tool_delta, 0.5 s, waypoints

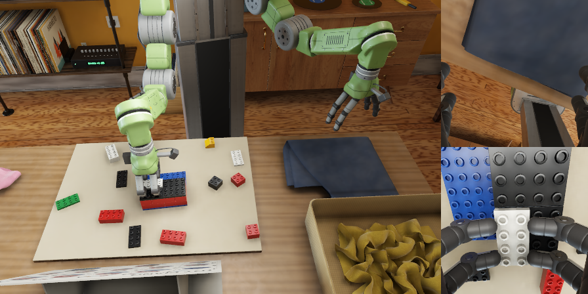R -216 762 613, 0 100 -1, 10 -1 -99, 26, tips 18 -23 129, 18 20 128, -18 20 129, -18 -22 129. L 387 681 807, -1 100 0, -90 -1 -43, 126, tips 18 74 147, 18 -74 147, -18 -74 147, -18 74 147. Base. Camera 824, -2 71 71, 100 2 0

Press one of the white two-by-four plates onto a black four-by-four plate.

R500499501502500500507t500496501i500504500m500504500r500496501 L502502500500500500500 B500500500
